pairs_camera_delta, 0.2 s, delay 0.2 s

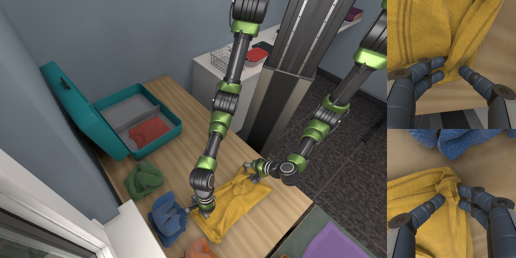R 26 349 899, -17 49 86, -47 -80 36, 18, tips 0 -18 146, 12 17 147, -12 17 147. L 277 222 1004, -23 41 88, -74 -66 11, 19, tips 0 19 145, 12 -17 147, -12 -17 147. Base. Camera 942, 3 -64 -77

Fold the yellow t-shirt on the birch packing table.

R: position x=+11 y=+9 z=-10 rotation rx=-6.9 ry=+3.1 rz=-6.3 grip=+4 thumb thumb_x=+0 thumb_y=-3 thumb_z=+0 index index_x=+0 index_y=+2 index_z=+0 middle middle_x=+0 middle_y=+2 middle_z=+0 | L: position x=+10 y=+9 z=-12 rotation rx=-9.6 ry=+6.4 rz=-3.3 grip=+5 thumb thumb_x=+0 thumb_y=+2 thumb_z=+0 index index_x=+0 index_y=-2 index_z=+0 middle middle_x=+0 middle_y=-3 middle_z=+0 | base forward=+0 left=+0 turn_left=+0.0
